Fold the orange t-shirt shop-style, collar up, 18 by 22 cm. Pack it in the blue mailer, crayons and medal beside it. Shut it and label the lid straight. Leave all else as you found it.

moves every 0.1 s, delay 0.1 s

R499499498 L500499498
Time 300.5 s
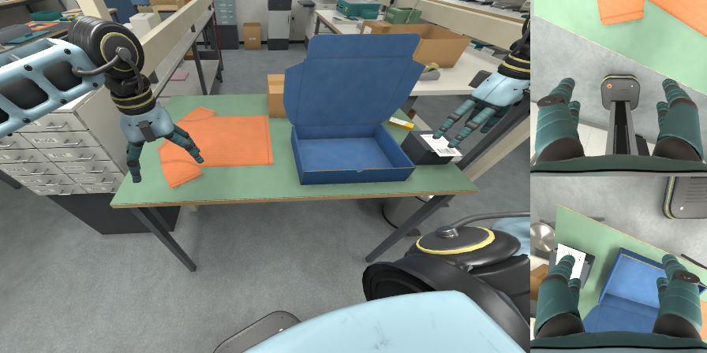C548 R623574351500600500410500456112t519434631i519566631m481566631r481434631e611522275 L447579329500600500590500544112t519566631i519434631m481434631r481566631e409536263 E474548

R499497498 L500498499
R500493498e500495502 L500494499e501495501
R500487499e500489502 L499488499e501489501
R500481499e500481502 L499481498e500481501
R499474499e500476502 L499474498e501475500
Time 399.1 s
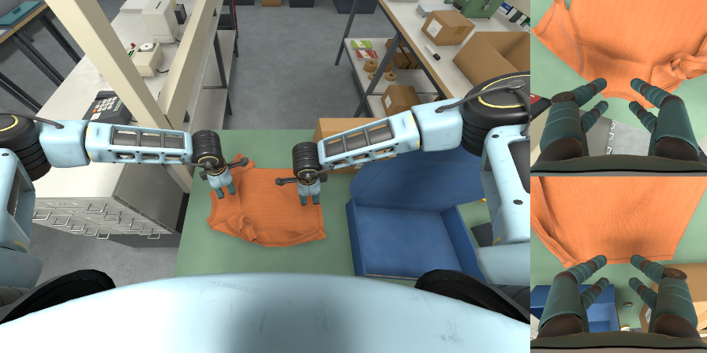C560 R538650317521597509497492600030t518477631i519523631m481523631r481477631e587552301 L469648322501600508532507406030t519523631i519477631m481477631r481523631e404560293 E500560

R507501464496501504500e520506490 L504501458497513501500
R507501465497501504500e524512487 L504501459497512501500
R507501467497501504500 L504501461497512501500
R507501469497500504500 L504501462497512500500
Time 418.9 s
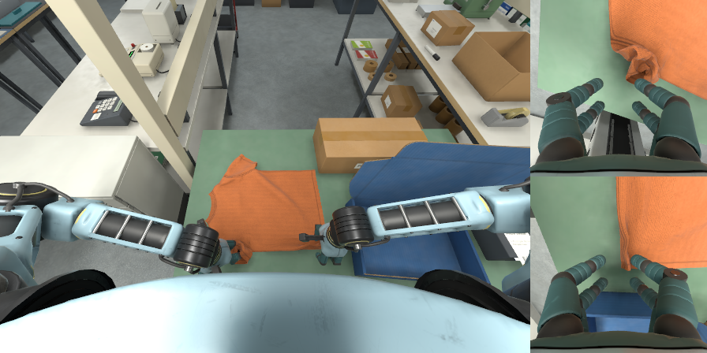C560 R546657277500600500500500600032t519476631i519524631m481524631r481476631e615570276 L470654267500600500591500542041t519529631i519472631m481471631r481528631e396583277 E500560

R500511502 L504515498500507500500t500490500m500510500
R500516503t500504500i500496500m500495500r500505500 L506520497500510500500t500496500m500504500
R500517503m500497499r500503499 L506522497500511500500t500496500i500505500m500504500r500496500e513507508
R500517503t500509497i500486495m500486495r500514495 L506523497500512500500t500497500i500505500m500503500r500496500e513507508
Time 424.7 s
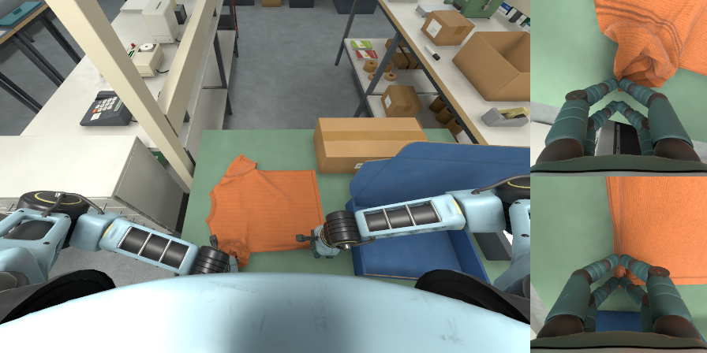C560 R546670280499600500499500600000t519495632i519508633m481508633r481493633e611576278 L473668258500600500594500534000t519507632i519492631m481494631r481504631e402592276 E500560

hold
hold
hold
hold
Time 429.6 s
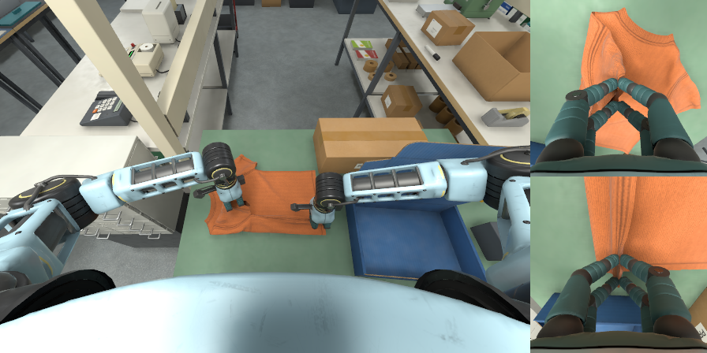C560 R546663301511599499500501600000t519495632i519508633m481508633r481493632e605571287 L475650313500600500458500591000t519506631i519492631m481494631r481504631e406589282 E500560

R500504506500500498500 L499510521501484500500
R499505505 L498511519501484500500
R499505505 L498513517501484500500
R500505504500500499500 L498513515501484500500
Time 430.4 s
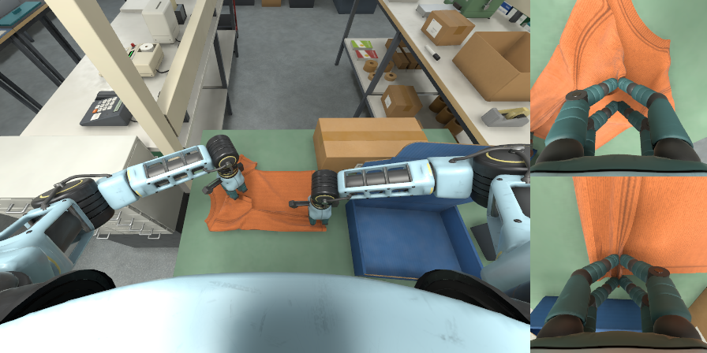C560 R546666304513599499500501600000t519495632i519508633m481508633r481493633e602572289 L474657324500600500431500573000t519506631i519492631m481494631r481504631e411592283 E500560

R500503502500500499500 L499508508500491500500
R500501501 L500504504
hold
hold
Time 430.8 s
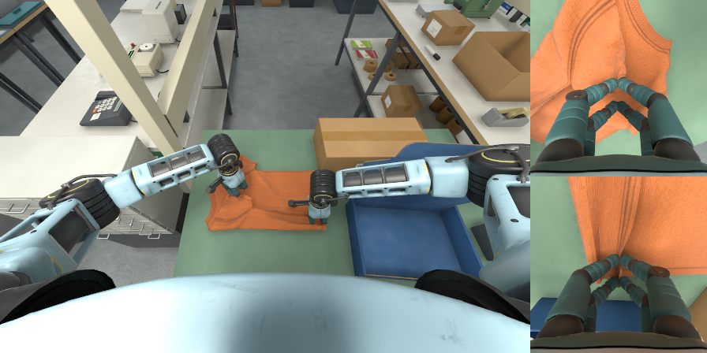C560 R546667305514599499500501600000t519495632i519508633m481508633r481493633e601573289 L474660327500600500424500565000t519506631i519492631m481494631r481504631e413593283 E500560

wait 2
R500501500 L499503500500498500500
R500502501 L499506501500497500500
R500503502 L499509502500495500500
R500503503 L499511502500494500500
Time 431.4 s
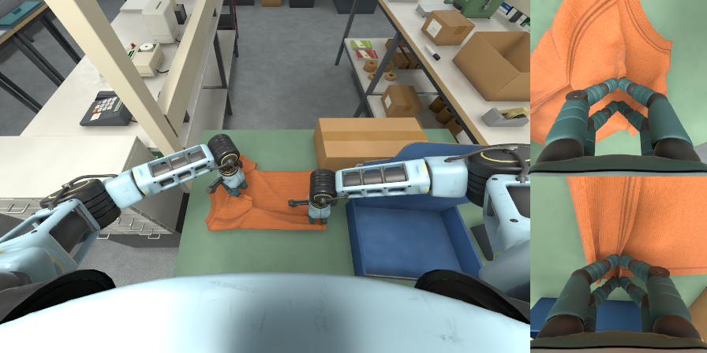C560 R546668306514599499500501600000t519495632i519508633m481508633r481493632e601573289 L474661328500600500423500564000t519506631i519492631m481494631r481504631e413594283 E500560

R500503504 L499512502501494500500
R500503504501500501500 L499513503501494499500
R500504504 L499513503501494499500
R500504503 L498513503500494500500
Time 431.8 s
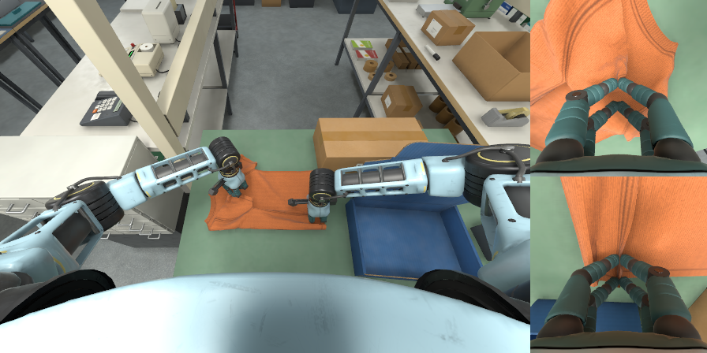C560 R546669307514599500500500600000t519495632i519508633m481508633r481493632e601573289 L474665329500600500419500559000t519506631i519492631m481494631r481504631e414595283 E500560

R500503503 L499512502500494500500
R500503503 L499510502500495500500
L499507501
hold
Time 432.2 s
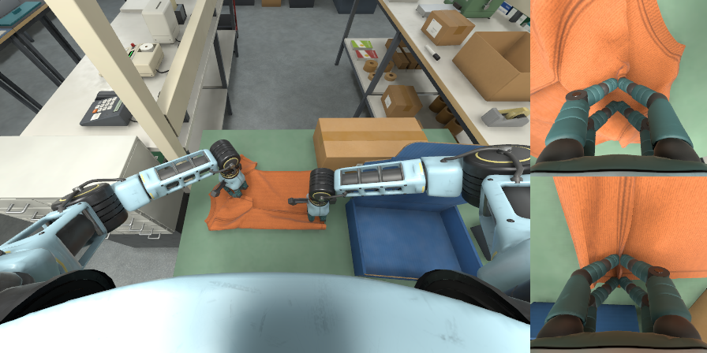C560 R546670308513599500500500600000t519495632i519508633m481508633r481493632e600574290 L473669330500600500416500554000t519506631i519492631m481494631r481504631e416596282 E500560

hold
L500500499501499500500
hold
hold
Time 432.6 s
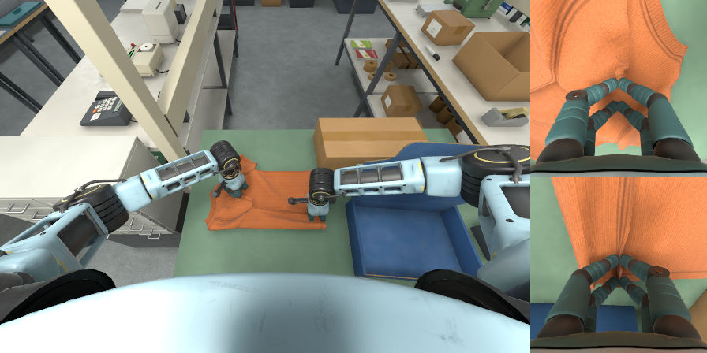C560 R546670309513599500500500600000t519495632i519508633m481508633r481493632e600574290 L473670330500600500415500553000t519506631i519492631m481494631r481504631e416597282 E500560

L500499499500500500500
Rt499526484i500463473m500462473r500537473 Lt499476485r500469476
R500499500t499516489i500473482m500473481r500526482 L500499500t499485491i500525484m500524485r500479485
R500499501t499497497i500496495m500496494r500503495 Lt499503497i500503495m500502496r500501496
R500499502t499486499i500513498m500513497r500486498 Lt499515500i500487500m500485500r500517500
R500499502t500482500i500517499m500516498r500482499 L500499500t500518501i500484501m500483501r500518501
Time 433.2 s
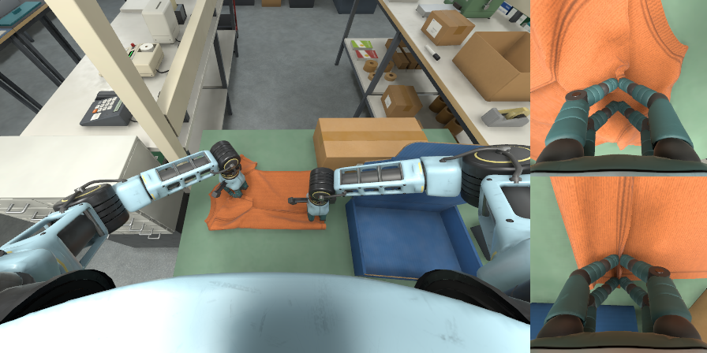C560 R546670309513599500500500600000t519493631i519508632m481508632r481493632e600574290 L473670330500600500415500553000t519507630i519492631m481494631r481505630e416597282 E500560

R500499503t500484501i500517501m500517501r500482501 Lt500516502i500483502
R499499503t500493501i500509501m500509501r500491501 L499499500t500507501i500492501
R499498503i500502500 L499499500t500501500i500497500m500496500
R499498503t500501500 L499499500499500500500
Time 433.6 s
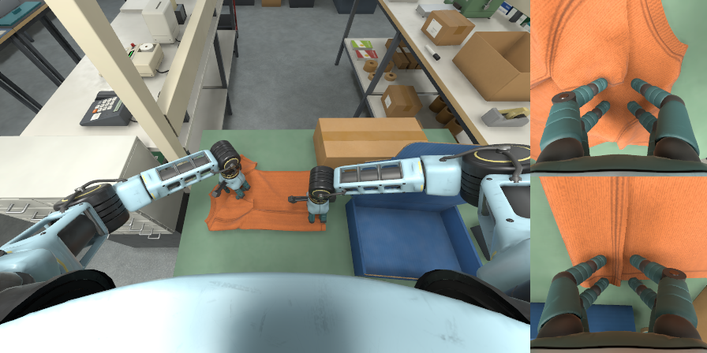C560 R546670310513599500500500600031t519476631i519524631m481523631r481476631e600574290 L473669330500600500415500553032t519524631i519477631m481478631r481522631e416597282 E500560

R500498502500500499500m500499500r500501500
R500499502 L500499500
R500499502
R500499502 L500498500
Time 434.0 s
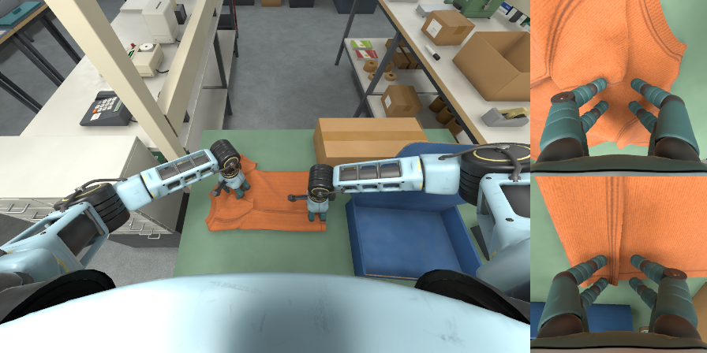C560 R546670311514599500500500600030t519477631i519523631m481523631r481477631e599574290 L473669331500600500415500553031t519524631i519477631m481477631r481523631e416596283 E500560

hold
L500499499
hold
hold
R499498503500500499500 L499493500500506500500
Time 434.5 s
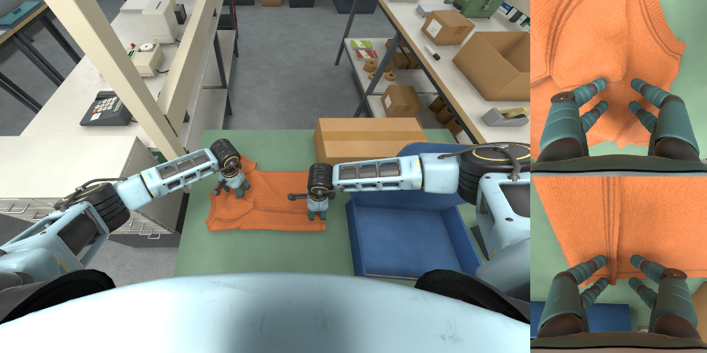C560 R546670312514599500500500600030t519477631i519523631m481523631r481477631e599574291 L473669331500600500415500553031t519524631i519477631m481477631r481523631e416596283 E500560

R498496505500500498500 L498487502501511500500e495491506
R497494508500500497500 L497482503501516500500
R497493509500500496500 L496482503501518500500
R497493510500500496500 L495483502500520500500
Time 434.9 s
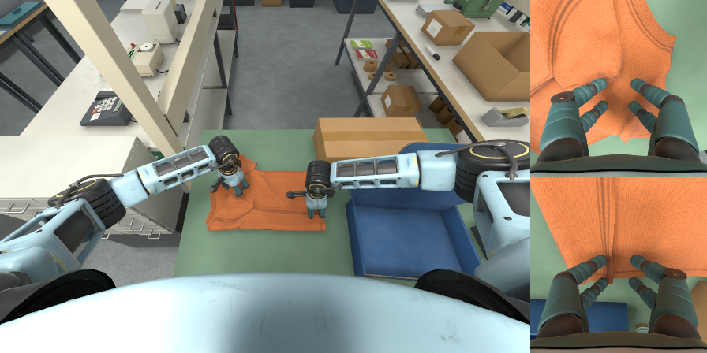C560 R546668314517599500500500600030t519477631i519523631m481523631r481477631e597573292 L473665332500600500423500564031t519524631i519477631m481477631r481523631e414593284 E500560

R497492511500500496500 L495484502500521500500
R497491510501500497500 L495485502500522500500
R497490510 L495485502500522500500
R497489509502500498500 L494485502500523500500
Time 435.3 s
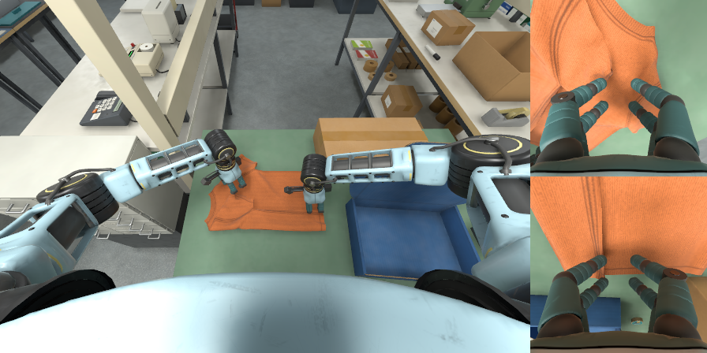C560 R545666317520598500500500600030t519477631i519523631m481523631r481477631e595573294 L471660333500600501438500579031t519524631i519477631m481477631r481523631e413591285 E500560

R496488509 L494485502499524500500
R496488509502500499500 L493484502500525500500
R496487510502500499500 L493484502500525500500
R496487510502499499500 L493485502500526500500
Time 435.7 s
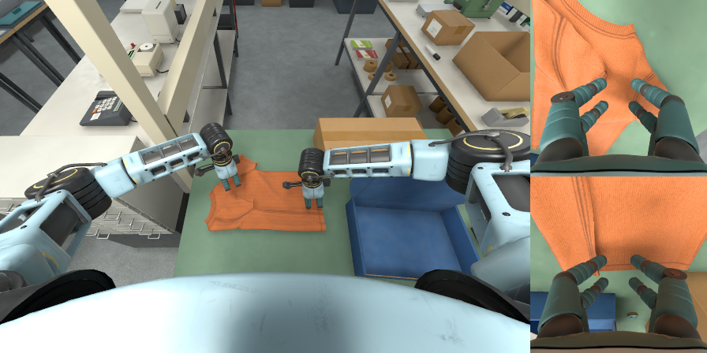C560 R544662321522598502500498600030t519477631i519523631m481523631r481477631e594571295 L469655334500600500464500593031t519524631i519477631m481477631r481523631e410587286 E500560

R495487510 L494487502500526500500
R496487510502499499500 L496490503501527501500
R496487510 L497494503501527501500
R496488511502500499500 L498497503501527501500
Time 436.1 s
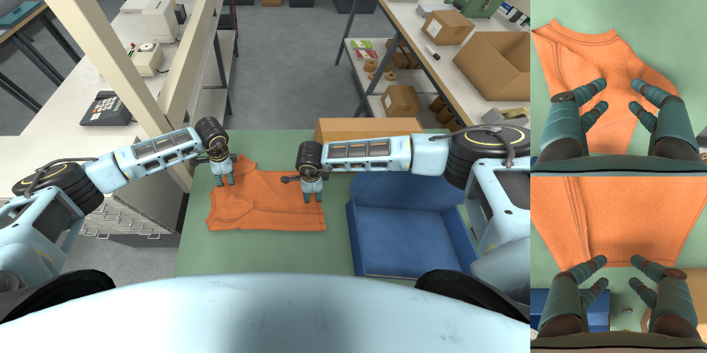C560 R542658325523597504499496600030t519477631i519523631m481523631r481477631e593569296 L468652335500600501493499600031t519524631i519477631m481477631r481523631e408584287 E500560

R497490512 L498498503502527501500
R498493514 L498498503502527501500
R499496515501500501500 L498498502502527501500
R500499515 L499498502502526502500
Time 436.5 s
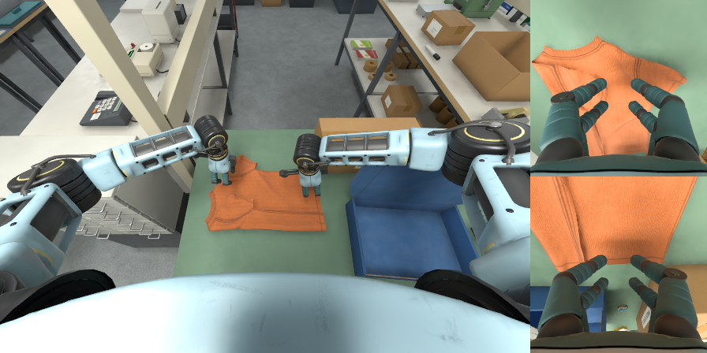C560 R541655328523597505499495600030t519477631i519523631m481523631r481477631e591568297 L467651336499600502519498598031t519524631i519477631m481477631r481523631e408583288 E500560

R500500516500500502500 L499498502502526501500
R501501516500500502500 L499498503502525501500
R500501516 L498499502501525501500
R500500515501500502500 L498499502501524501500
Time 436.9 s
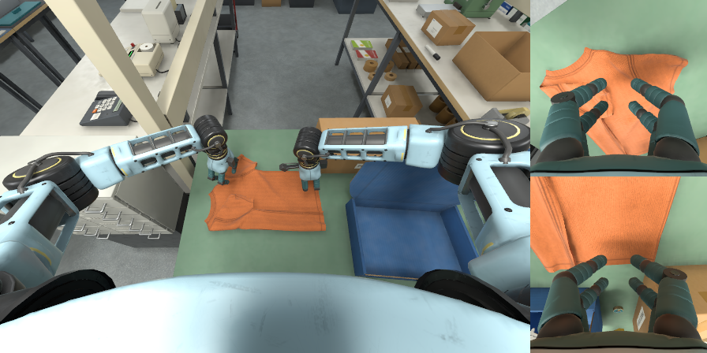C560 R541656334521598505499495600030t519477631i519523631m481523631r481477631e590568298 L467651337499600505546496589031t519524631i519477631m481477631r481523631e408582288 E500560

R500500514501500502500 L498499502502524501500
R500500514 L498498503502523501500
R500500513500500502500 L498498502502522501500
R501500513 L498499502501521501500
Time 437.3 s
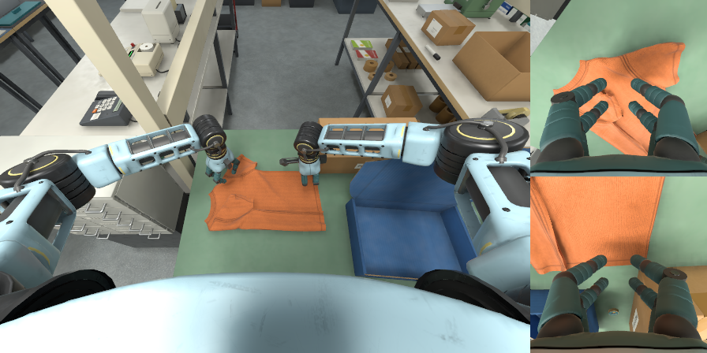C560 R541656339519598505499495600030t519477631i519523631m481523631r481477631e588568298 L466650338499600507570496571031t519524631i519477631m481477631r481523631e407580289 E500560

R501500512500500502500 L498499502501520501500
R500501511 L499499502501519501500
R500500510 L499498501502517501500
R500500507 L499499500501512501500
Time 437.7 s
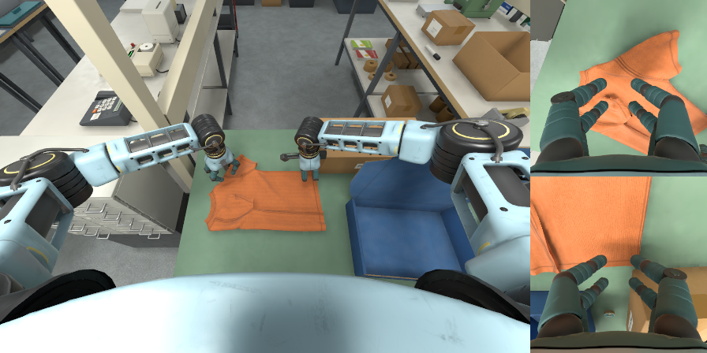C560 R541656343518598505499495600030t519477631i519523631m481523631r481477631e587569299 L465650339500600508582496557031t519524631i519477631m481477631r481523631e406579289 E500560

hold
hold
hold
L501499499
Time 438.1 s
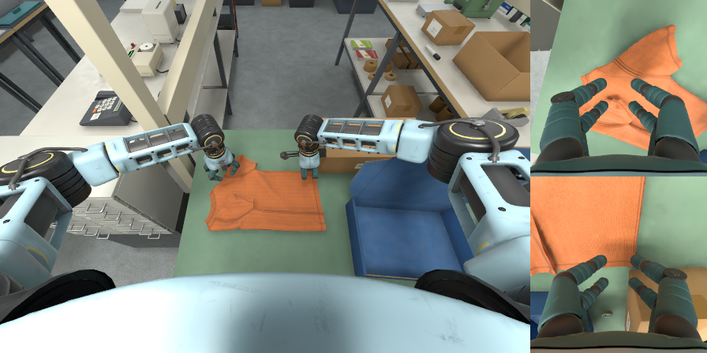C560 R541656344518598505499495600030t519477631i519523631m481523631r481477631e586569299 L465650339500600508587496550031t519524631i519477631m481477631r481523631e406579289 E500560

hold
Re498497501
Re495487505
Re490478509
R500499499e486471511
Re482467511
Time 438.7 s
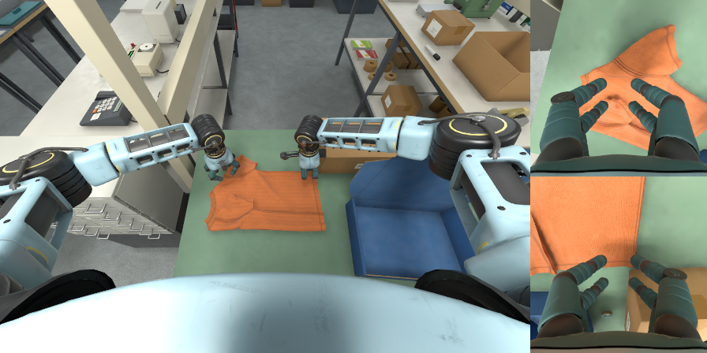C560 R541657344518598505499495600030t519477631i519523631m481523631r481477631e584564301 L465650339500600508587496550031t519524631i519477631m481477631r481523631e406579289 E500560

Re480467510
hold
Re489486504
R501499499500500501500
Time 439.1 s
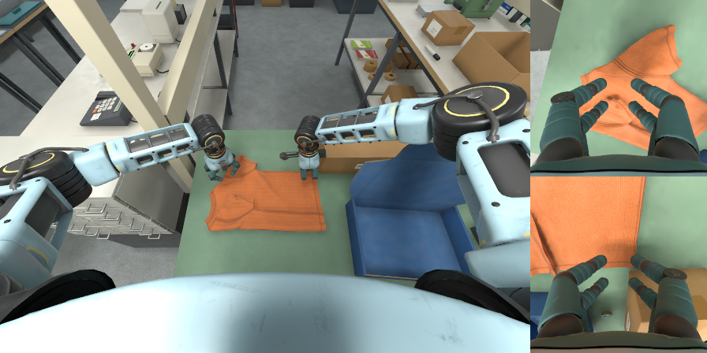C560 R541657344518598505499495600030t519477631i519523631m481523631r481477631e579555304 L465650339500600508587496550031t519524631i519477631m481477631r481523631e406579289 E500560

hold
hold
hold
hold
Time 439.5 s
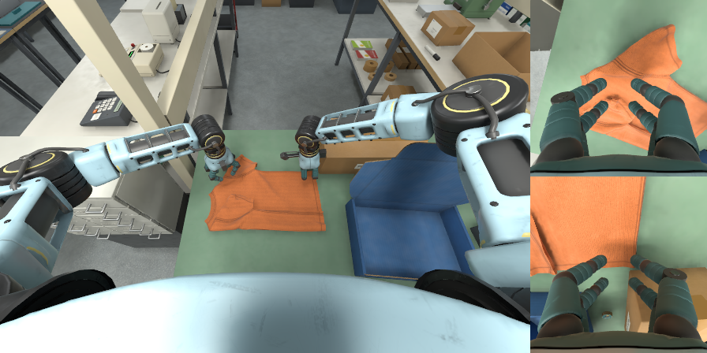C560 R541657344517598505499495600030t519477631i519523631m481523631r481477631e579555304 L465651339500600508587496550031t519524631i519477631m481477631r481523631e406579289 E500560

R500501501t500499500i500501500m500501500r500499500 L501501503501505500500t500502500i500497500m500497500r500503500
R501502502e500510500 L502502507501510500500
R501504503499500501500e501511499 L502504511501515500500t500502500i500498500
R502505503m500501500e503513498 L503504513501518501500
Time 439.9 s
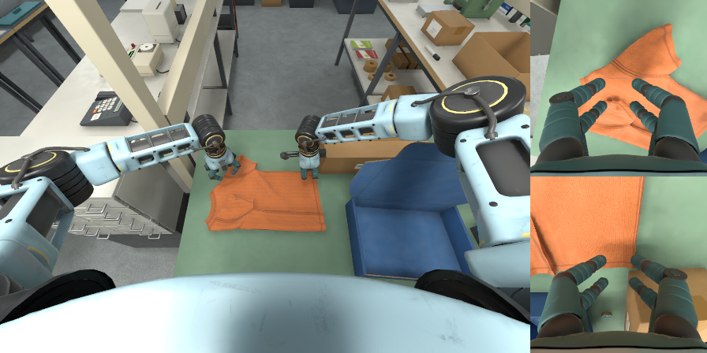C560 R542657345517598505499495600031t519476631i519524631m481523631r481476631e579556304 L466651341500600509591496542035t519525631i519474631m481474631r481525631e407579290 E500560

R503506504 L503504515501520501500
R503506504499500501500 L504504515501521501500
R503506504499500501500 L504505516501522501500
R502506505498500501500 L504506516501522501500
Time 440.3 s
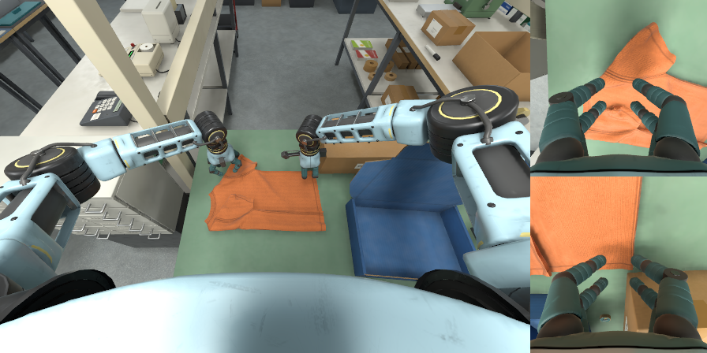C560 R542659347516599504499497600032t519476631i519524631m481524631r481476631e580559303 L467653346501600509598497521035t519526631i519474631m481474631r481526631e411579292 E500560

R502507505498500501500 L504506517501523502500
R503507505 L504506517501524501500
R503507505499501502500 L504505518501525501500
R502507505 L504506518502525501500
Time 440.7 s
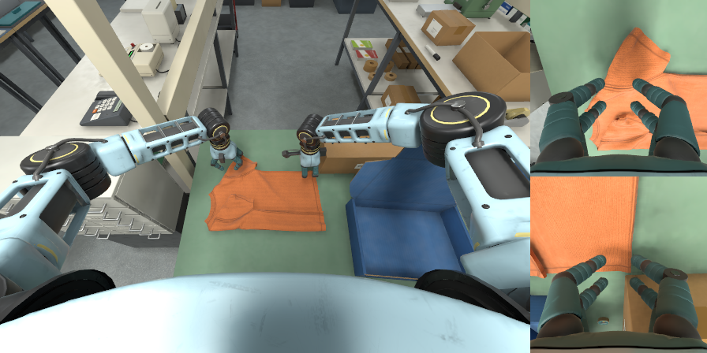C560 R543661348515599502499499600032t519476631i519524631m481524631r481476631e579561303 L468655351502600509600498498035t519526631i519474631m481474631r481526631e414579294 E500560

R502507505499500502500 L505508518502525501500
R502507505 L505510518502525501500
R502508503499500501500 L506513518501524500500
R501509501500500501500 L506515517501524500500
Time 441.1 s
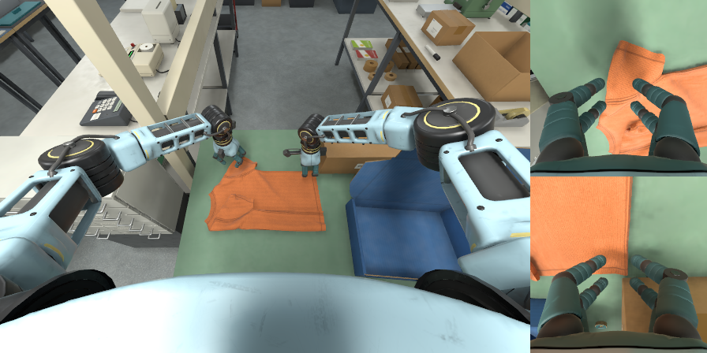C560 R543664350513599500500500600032t519476631i519524631m481524631r481476631e578564303 L469658357504599510596499471035t519526631i519474631m481474631r481526631e419579296 E500560

R501509500500500501500 L506516516501523500500
R501508500 L506516515502522500500
R501508500500500501500 L506516513502519500500
R500507499 L505516511501515500500
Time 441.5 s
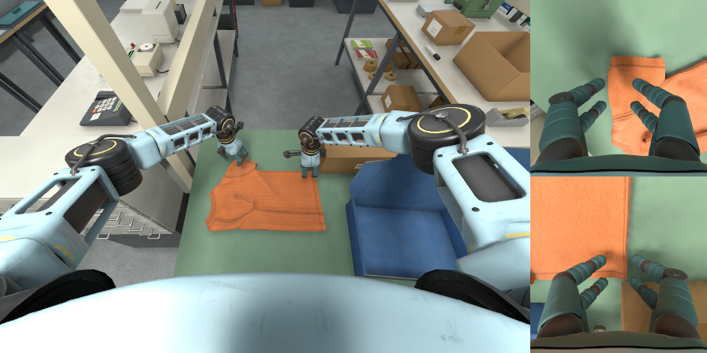C560 R544667351512599500500500600032t519476631i519524631m481524631r481476631e576567303 L472664363507599509584499446035t519526631i519474631m481474631r481526631e430581298 E500560

R500507500 L503517508500510500500
R500506499 L502518506
R500504499 L501513503500502501500
hold
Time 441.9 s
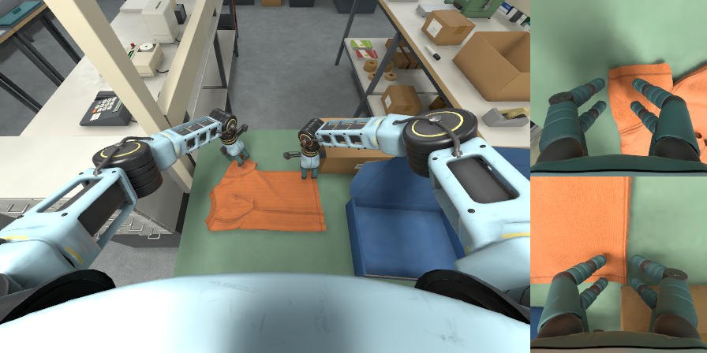C560 R544670351511599500500500600032t519476631i519524631m481524631r481476631e575569302 L472670366507599508579499439035t519526631i519474631m481474631r481526631e439583298 E500560

hold
hold
L500499498500500500500
hold
L500499498
